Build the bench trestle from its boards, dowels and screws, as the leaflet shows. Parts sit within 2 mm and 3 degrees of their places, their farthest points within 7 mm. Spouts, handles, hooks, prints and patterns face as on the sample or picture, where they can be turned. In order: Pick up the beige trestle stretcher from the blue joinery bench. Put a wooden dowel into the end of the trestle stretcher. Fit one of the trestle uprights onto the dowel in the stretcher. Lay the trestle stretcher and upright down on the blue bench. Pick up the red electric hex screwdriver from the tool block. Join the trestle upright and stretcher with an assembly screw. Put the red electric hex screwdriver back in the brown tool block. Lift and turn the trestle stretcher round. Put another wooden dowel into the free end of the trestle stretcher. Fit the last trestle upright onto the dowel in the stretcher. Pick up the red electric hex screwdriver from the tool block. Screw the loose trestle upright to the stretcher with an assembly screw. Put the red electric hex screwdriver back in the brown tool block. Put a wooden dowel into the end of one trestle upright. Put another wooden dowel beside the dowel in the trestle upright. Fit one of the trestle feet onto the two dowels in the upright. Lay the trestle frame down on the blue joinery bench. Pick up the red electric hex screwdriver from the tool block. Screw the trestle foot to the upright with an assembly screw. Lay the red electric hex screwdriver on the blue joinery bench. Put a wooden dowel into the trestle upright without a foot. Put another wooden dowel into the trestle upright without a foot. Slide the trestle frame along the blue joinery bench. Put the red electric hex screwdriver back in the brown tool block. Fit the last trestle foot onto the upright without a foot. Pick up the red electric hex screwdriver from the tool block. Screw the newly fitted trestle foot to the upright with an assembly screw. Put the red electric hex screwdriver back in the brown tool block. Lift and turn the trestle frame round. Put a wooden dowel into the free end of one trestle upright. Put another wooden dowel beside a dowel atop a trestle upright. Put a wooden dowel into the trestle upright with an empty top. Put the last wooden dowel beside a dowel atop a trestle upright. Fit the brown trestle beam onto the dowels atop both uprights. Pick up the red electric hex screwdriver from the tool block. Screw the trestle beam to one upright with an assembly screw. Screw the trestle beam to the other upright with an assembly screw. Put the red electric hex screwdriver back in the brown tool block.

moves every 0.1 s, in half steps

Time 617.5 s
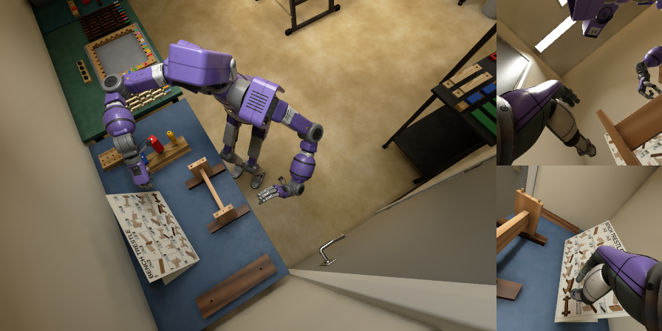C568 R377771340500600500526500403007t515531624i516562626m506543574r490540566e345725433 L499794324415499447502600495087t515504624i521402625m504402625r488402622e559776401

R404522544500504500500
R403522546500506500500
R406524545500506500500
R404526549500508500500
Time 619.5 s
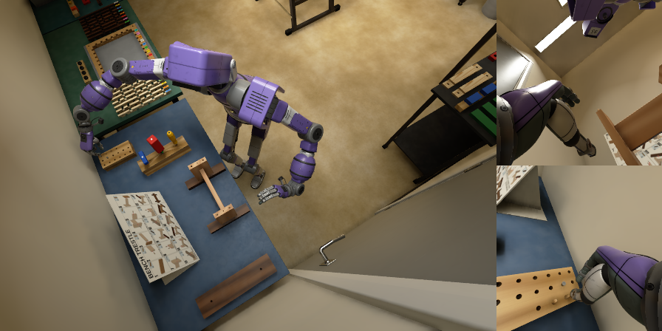C568 R287800393501600500476500403007t515531624i516562626m506543574r490540566e345731462 L499794324415499447502600495087t515504624i521402625m504402625r488402622e559777401

R497506501499502502500
hold
hold
R500516504
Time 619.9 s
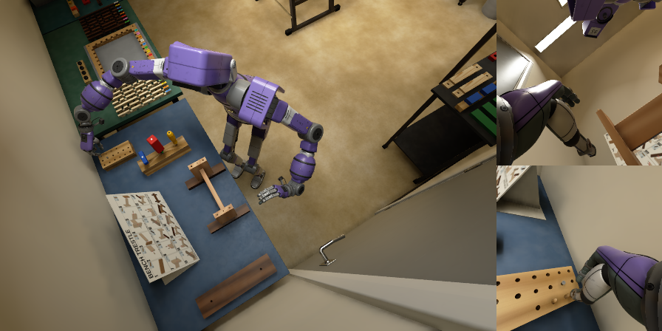C568 R287801394500600500476500403007t515531624i516562626m506543574r490540566e345732462 L499794324415499447502600495087t515504624i521402625m504402625r488402622e559777401

R501532512
R501538512
R500534509
R500528504
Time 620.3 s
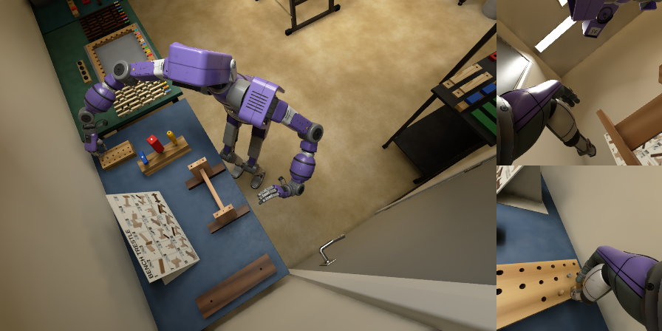C568 R287809396500600500476500403007t515531624i516562626m506543574r490540566e345735461 L499794324415499447502600495087t515504624i521402625m504402625r488402622e559777401

R499522502
R500514500
R500504500
hold
Rt500503500i500497500
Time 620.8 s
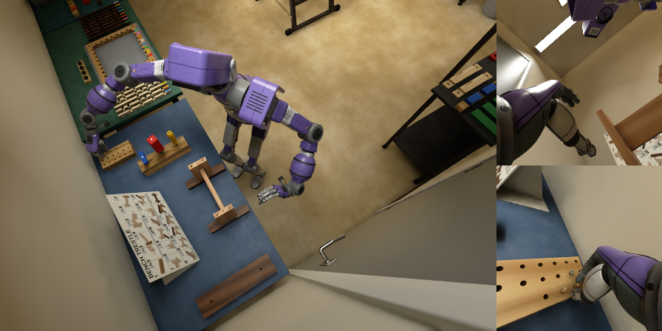C568 R287811396500600500476500403007t515531624i516562626m506543574r490540566e345736460 L499794324415499447502600495087t515504624i521402625m504402625r488402622e559777401

Rt500505500i500495500
hold
Rt500504499i500496499m500500499r500500499
Rt499502500i500499500m500501500r500500499
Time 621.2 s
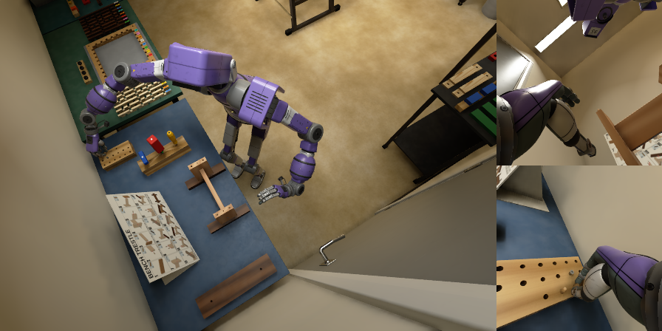C568 R287811396500600500476500403000t516536624i516557625m506543574r490540566e345736460 L499794324415499447502600495087t515504624i521402625m504402625r488402622e559777401

Rt500503499i501496499
Rt500507498i501493498m500500497r500500497
Rt501506498
Rt501506498i501493498m500500497r500500497
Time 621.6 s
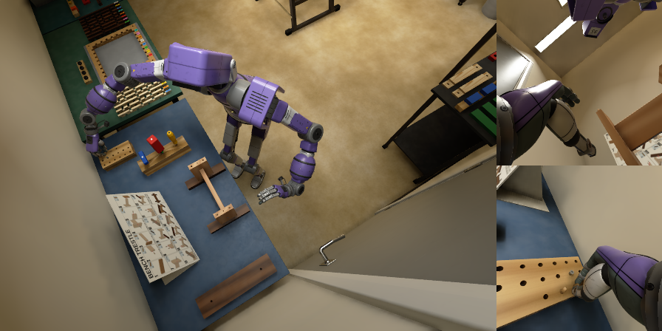C568 R287811396500600500476500403000t515537624i516556625m506544571r490540563e345736460 L499794324415499447502600495087t515504624i521402625m504402625r488402622e559777401

Rm500500497r500500497
Rm500500497
Ri501494498m500500497r500500497
Rt501504499i501495498m500500497r500501498
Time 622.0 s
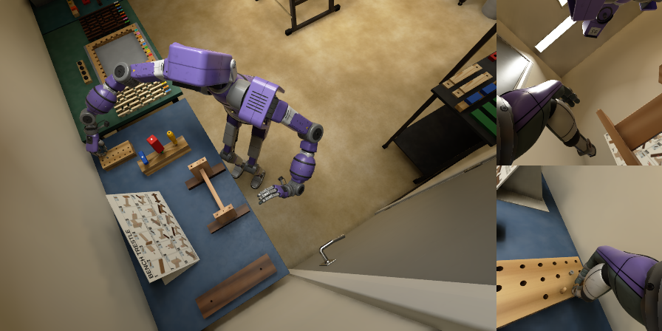C568 R287811396500600500476500403000t515537624i516556625m506544568r490540560e345736460 L499794324415499447502600495087t515504624i521402625m504402625r488402622e559777401

R500498500t501505499
R500490500t501506498i501494498m500500498r500501499
R500480500r500501499
R500474500m500500498
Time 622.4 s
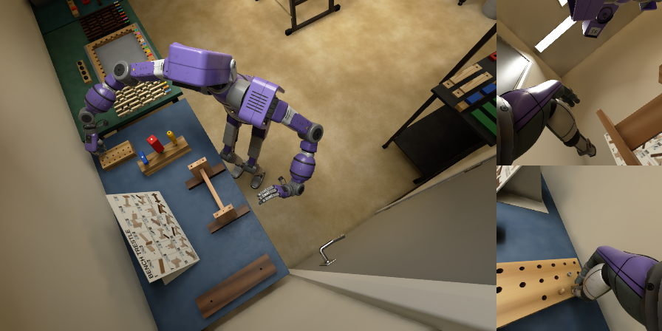C568 R287808396500600500476500403000t516537624i516556625m506544566r490542558e345735461 L499794324415499447502600495087t515504624i521402625m504402625r488402622e559777401

R500470500
R501460498
R508450493500496500500
R534448475500484500500e498474512
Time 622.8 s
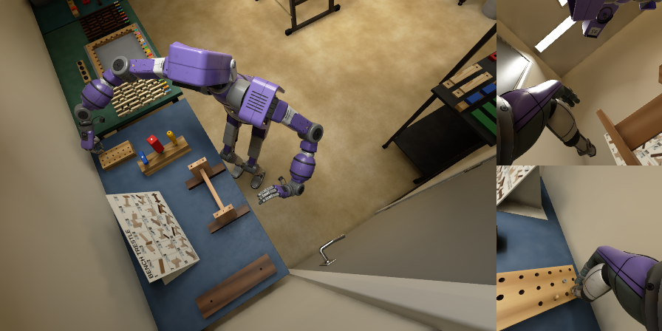C568 R288799395500600500478500402000t516537624i516555625m506544565r490542558e345731464 L499794324415499447502600495087t515504624i521402625m504402625r488402622e559777401

R559454457501472498500e498476504
R580458447501466498500
R590460446500462500500
R595464453500462500500
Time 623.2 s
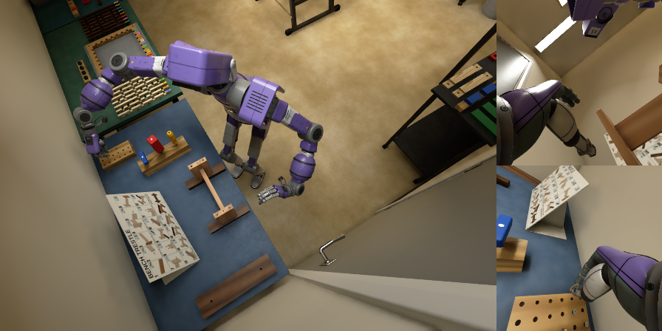C568 R306790384500600500503500400000t516537624i516555625m506544565r490542558e345727465 L499794324415499447502600495087t515504624i521402625m504402625r488402622e559776401

R600464456500462500500
R601468463501462498500
R603470469499464497500
R605470472499464497500
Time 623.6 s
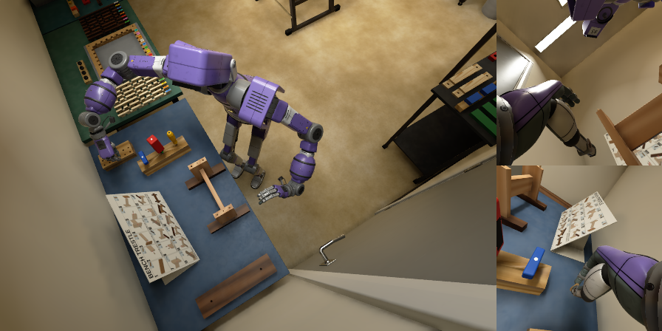C568 R328783376500600500530500405000t516537624i517555625m506544565r490542558e345726466 L499794324415499447502600495087t515504624i521402625m504402625r488402622e559776401

R608470476501464498500
R607472478501464498500
R611472479499464497500e496492482
R609472483498464499500
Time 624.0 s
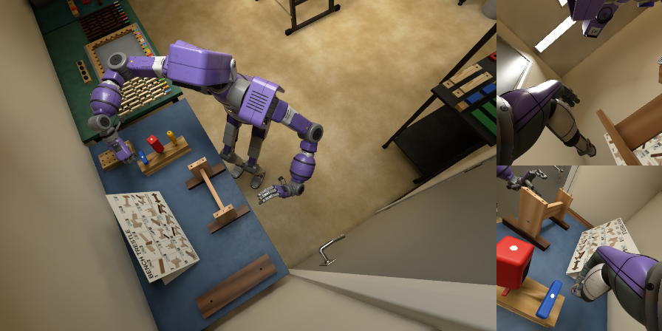C568 R348778372500600500552500414000t516537624i516555625m506544565r490542558e344725463 L499794324415499447502600495087t515504624i521402625m504402625r488402622e559776401

R608470485500464500500
R609470483501464498500
R609470483501464498500
R609470483501466498500
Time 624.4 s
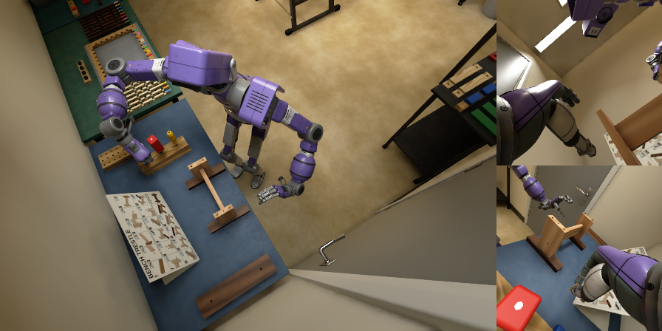C568 R374771368499600500575501434000t516537624i517555625m506544565r490542558e343726456 L499794324415499447502600495087t515504624i521402625m504402625r488402622e559776401

R608472485501466498500e497496442
R606472484498466499500
R606472484498466499500
R607472482501466498500
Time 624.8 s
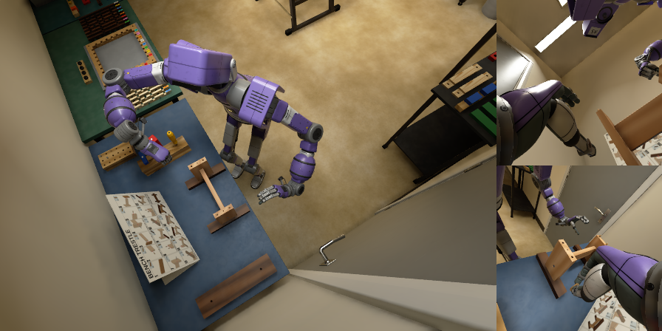C568 R397765365499600500589500455000t516537624i517555625m506544565r490542558e343725441 L499794324415499447502600495087t515504624i521402625m504402625r488402622e559776401

R606474484501468498500
R601478485501470498500e519492413
R590486489500472500500e522490421
R556510493500482500500
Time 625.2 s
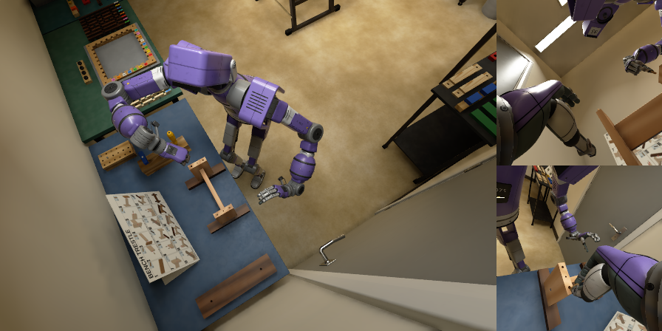C568 R417761362499600500597501475000t516537624i516555625m506544565r490542558e347724422 L499794324415499447502600495087t515504624i521402625m504402625r488402622e559777401

R522528498
R502526501
Rt502506499
hold
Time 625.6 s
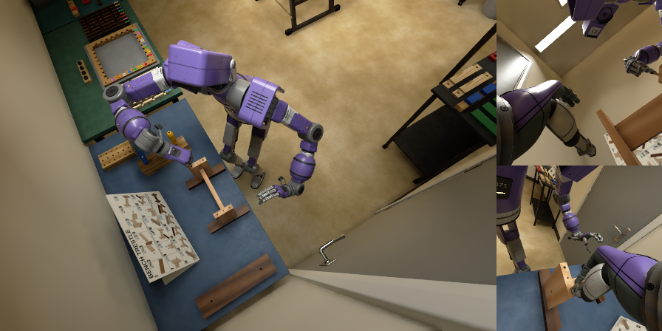C568 R418765362500600501597500476000t516537624i517555625m506544565r490542558e348726421 L499794324415499447502600495087t515504624i521402625m504402625r488402622e559777401

R501500498
R501502498
R504508493
R509516487
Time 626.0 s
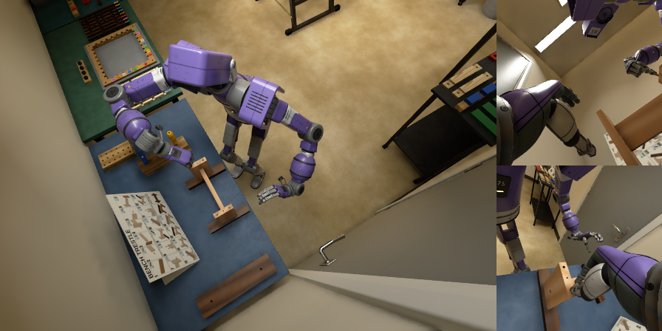C568 R419766361500600500597500476000t517537624i516556625m506544565r490542558e348727420 L499794324415499447502600495087t515504624i521402625m504402625r488402622e559777401

R509520487
R506518492
R503516499
R500516500
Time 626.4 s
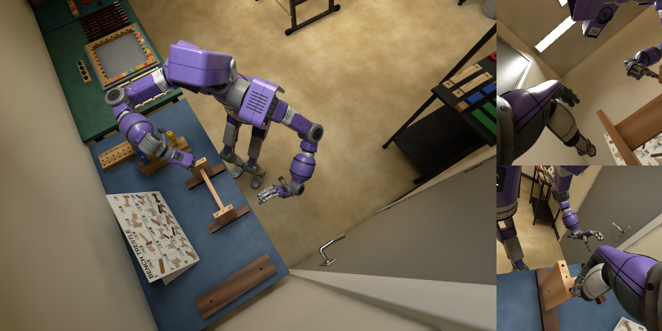C568 R420770359500600500597500476000t517537624i517555625m506544564r490542558e349728418 L499794324415499447502600495087t515504624i521402625m504402625r488402622e559777401

hold
R500504500t498505499i500496499
Rt498504499r500501499
Rt498502501i500499501m500499510r500498508
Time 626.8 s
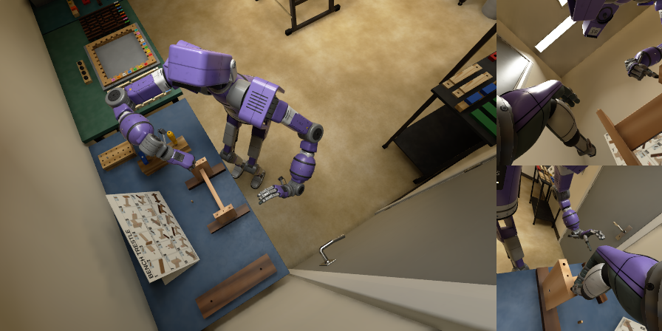C568 R420771359500600500597500475000t516540624i517552625m506544565r490542558e349729418 L499794324415499447502600495087t515504624i521402625m504402625r488402622e559777401

Rt499503501
Rt499503499i500498499m500500507
Rt500509497i501492497m500501499r500501499
Rt500507497i501493498m500500497r500500497
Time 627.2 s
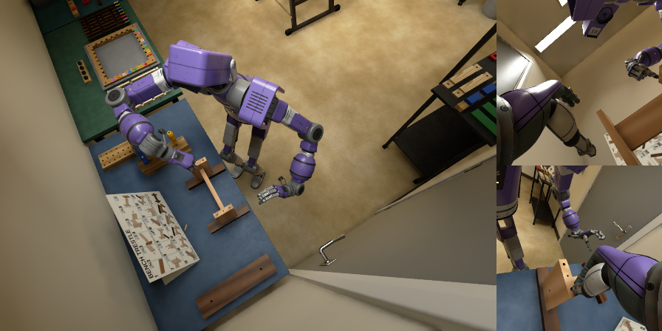C568 R420771359500600500597500475000t515542624i516552625m506544572r490541564e349729418 L499794324415499447502600495087t515504624i521402625m504402625r488402622e559777401

Rt500505499i501495499m500500497r500500497
Rm500500497r500500497
Rr500501498
R500498500t500505498
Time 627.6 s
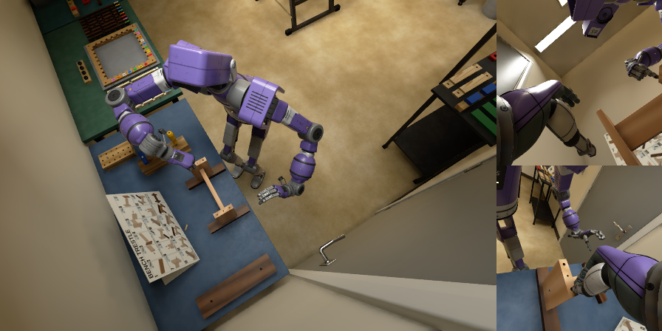C568 R420771359500600500597500475000t515541625i517552626m506544569r490541561e349729418 L499794324415499447502600495087t515504624i521402625m504402625r488402622e559777401

R500484500m500500499
R500474500
R500482500t500504498
R500494500
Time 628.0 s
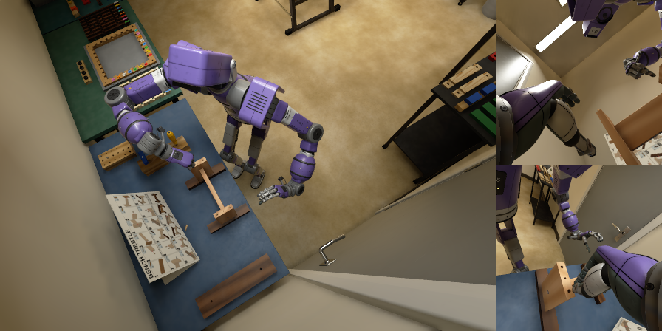C568 R420767359500600500597500475000t515541624i517552626m506544568r490541561e349728418 L499794324415499447502600495087t515504624i521402625m504402625r488402622e559777401

Ri500496499
Ri500497499
Rt500497501i500507502
Rt499480503i498526503m500500502r500500501
Rt498459502i497539501m500500504r500499503
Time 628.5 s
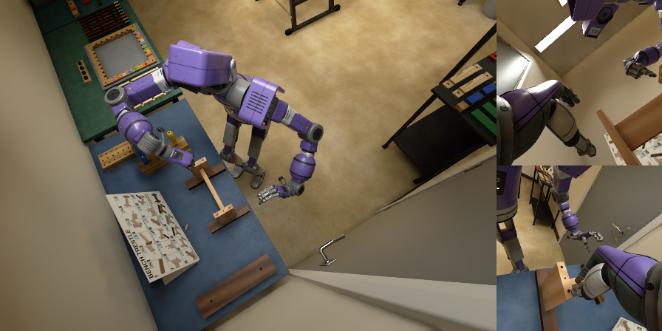C568 R420767359500600500597500475010t514530626i515567629m506544569r490541561e349728418 L499794324415499447502600495087t515504624i521402625m504402625r488402622e559777401

Rt501458500i499545496m500500506r500499505
Rt501466496m500499503
Rt501481496m500500502
Rr500500501
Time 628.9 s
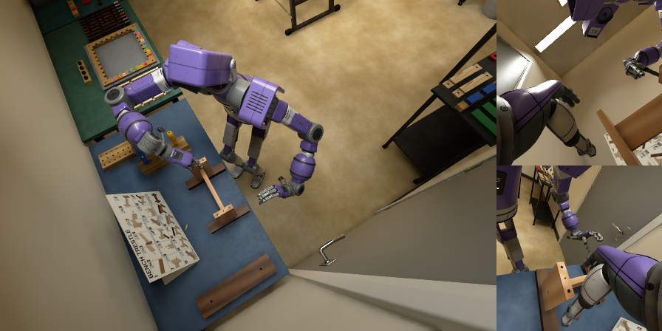C568 R420767359500600500597500475069t515489624i515604624m506543574r490540566e349728418 L499794324415499447502600495087t515504624i521402625m504402625r488402622e559777401

hold
R497502496t500503501i500496501
R492510480500498500500t500510501i500491501
R486518458500496500500t500515501i500488501
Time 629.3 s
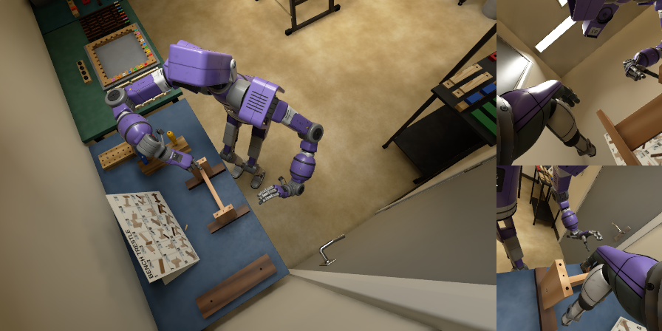C568 R419769356500600500597500476061t515494624i515597626m506543574r490540566e350728417 L499794324415499447502600495087t515504624i521402625m504402625r488402622e559777401

R478526434t500513499i500491499
R472534417500498500500t500510494i500490491
R470538407500500500500t500510488i500488484
R469540404499504502500t501511484i501489484e538510445
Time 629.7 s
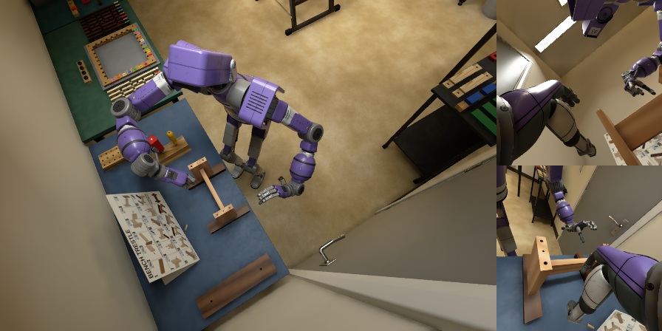C568 R413776339500600501597500477037t515510616i515581614m506543574r490540566e356732407 L499794324415499447502600495087t515504624i521402625m504402625r488402622e559777401

R469540404496508503500t501510487i501490490e540508446
R470542403495512502500t501512493i501490497e544512447
R474548405494516503500t501510498i501490500e548516448
R475550405490520506500t501511500i501493500e550514452
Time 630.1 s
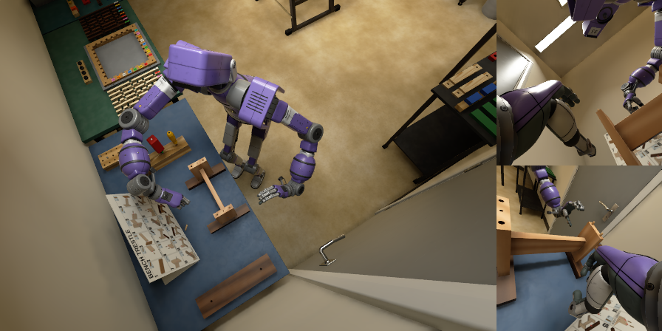C568 R407785318499600498595501468018t517523607i517569608m506543574r490540566e365735396 L499794324415499447502600495087t515504624i521402625m504402625r488402622e559777401

R482556411487524507500i501495500e548518460
R487564418484526509500t501505500i501496500
R494574434480526512500t499494499i500497499
R500574453475526514500t500497499i501494498m500500497r500500497
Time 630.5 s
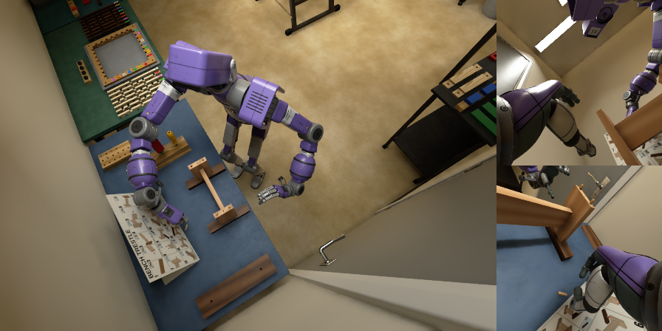C568 R404800302491599488587502451012t517526606i518564608m506543574r490540566e375740389 L499794324415499447502600495087t515504624i521402625m504402625r488402622e559777401

R502580471472526515500t500501500i500499500m500500501r499500500
R505576487473520513500t501503500m500500501r500500501
R505562496482512509500t500504500e497526514
R503546499489504503500t500501499i500499499r501500500
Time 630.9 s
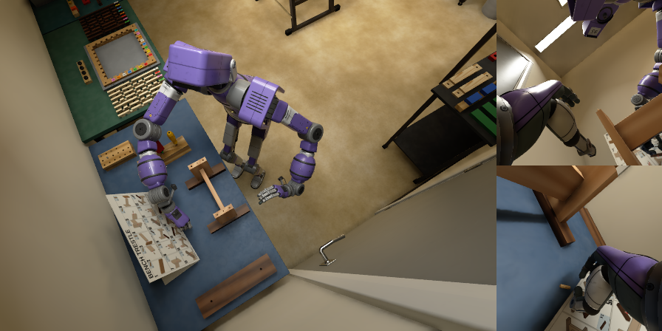C568 R404813299481595476581501441010t518529606i518563608m507543574r490540566e375748392 L499794324415499447502600495087t515504624i521402625m504402625r488402622e559777401

R503522499t500501500i500501500
R502508501t500501500
hold
hold
Rr499500501
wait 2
R499502502
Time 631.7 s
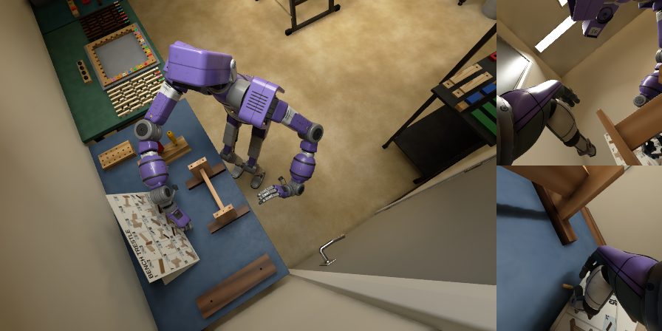C568 R405816299481595474581500441008t517531606i518564608m507543574r490540566e376749392 L499794324415499447502600495087t515504624i521402625m504402625r488402622e559777401

hold
hold
R501502498
R499514493503502499500
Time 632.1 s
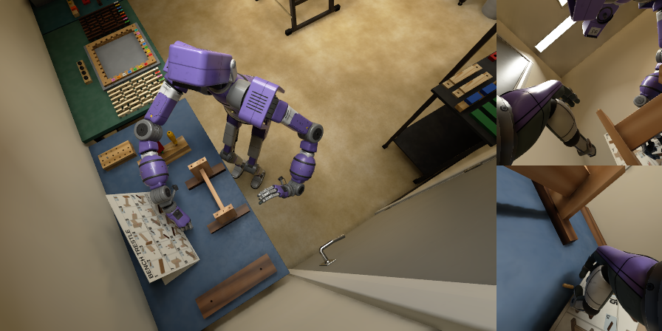C568 R405816299481595474581500441008t517531606i518564608m507543574r490540566e376749392 L499794324415499447502600495087t515504624i521402625m504402625r488402622e559777401

R497528485
R494534481503500499500
R495536484504500497500
R498530492
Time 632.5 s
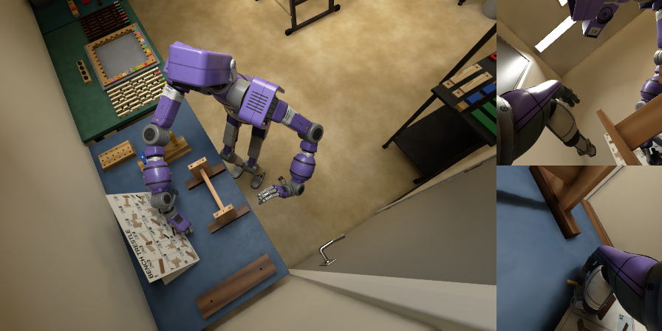C568 R404824295483596477580500440008t517531606i518564608m507543574r490540566e384753388 L499794324415499447502600495087t515504624i521402625m504402625r488402622e559777401

R499522497
R500520500
R498518499
R501510498
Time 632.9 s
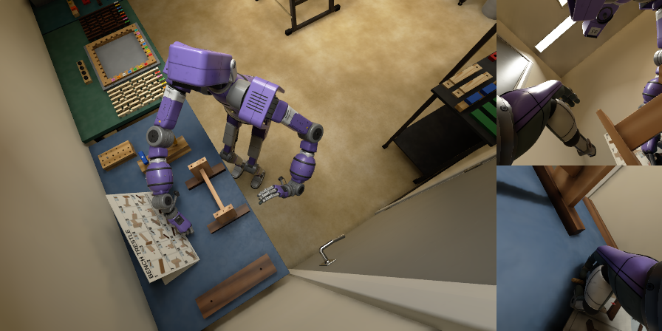C568 R404827295483596477580500440008t517531606i518564607m507543574r490540566e387755387 L499794324415499447502600495087t515504624i521402625m504402625r488402622e559777401

R500504500
hold
Ri499501501
Rt500502500i500498501
Rt500505500i500496501
R498502499
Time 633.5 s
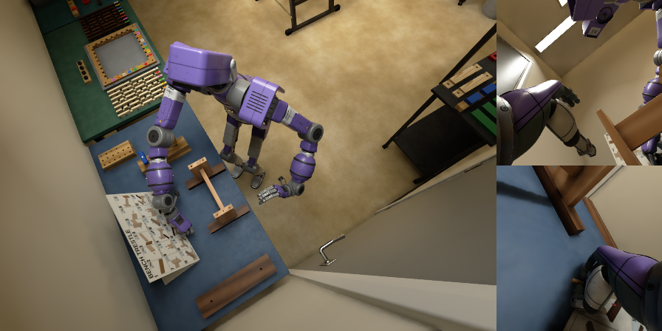C568 R404827295483596476580500440005t517532606i518562607m507543574r490540566e388755387 L499794324415499447502600495087t515504624i521402625m504402625r488402622e559777401

R497502501i500496500
Ri500496500
Rt500501500i500496500
Rt500502500i500496501
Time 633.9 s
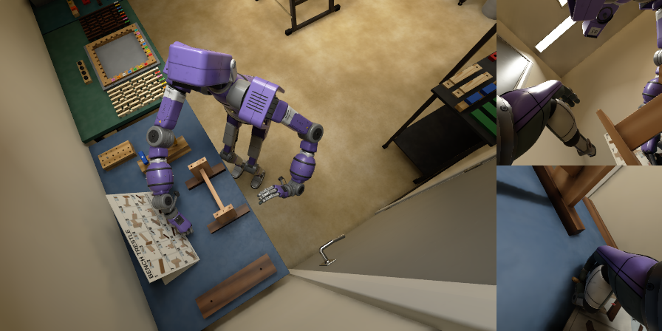C568 R404827295483596476580500440000t517536606i519557607m507543574r490540566e388755387 L499794324415499447502600495087t515504624i521402625m504402625r488402622e559777401

Rt500502500i500496501
Rt500503500i500496500
Rt500500499i500499499r500500499
Rt501502498i501497498m500500497r500500497
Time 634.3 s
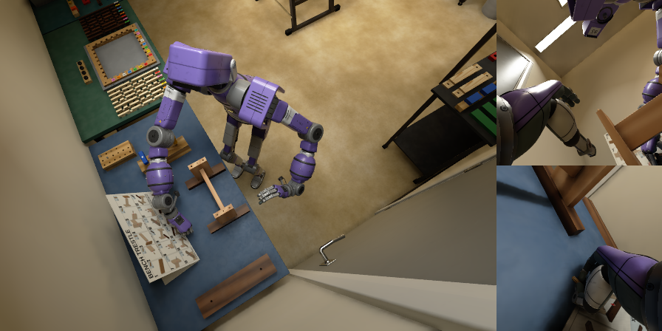C568 R404827295483596476580500440000t517536606i519555608m507543574r490540566e388755387 L499794324415499447502600495087t515504624i521402625m504402625r488402622e559777401

hold
Rt501504498i501496498m500500497r500500497
Ri500496499m500500497r500500497
Rm500500497
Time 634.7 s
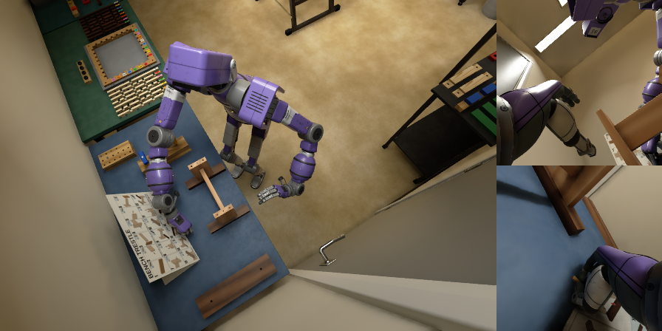C568 R404827295483596476580500440000t518536606i519555607m507544570r490540562e388755387 L499794324415499447502600495087t515504624i521402625m504402625r488402622e559777401

Rm500500497r500500497
Rt500504498m500500497r500501497
hold
R499496502m500500497r500501498
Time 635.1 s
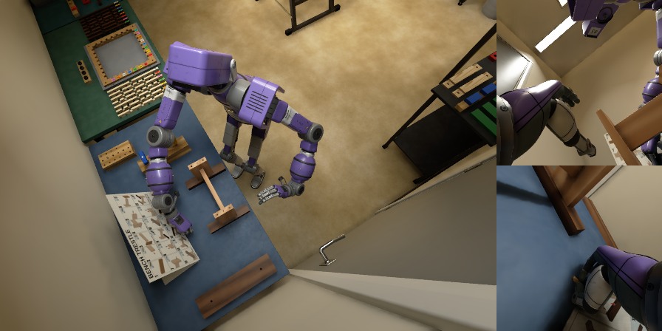C568 R404827295483596476580500440000t518536606i519555608m507544567r490541559e388755387 L499794324415499447502600495087t515504624i521402625m504402625r488402622e559777401

R499490502
R500484500i501497498m500501498r500501499
R501482498t500502499i500498498m500501501r500501500
R501482498m500500502r500500501
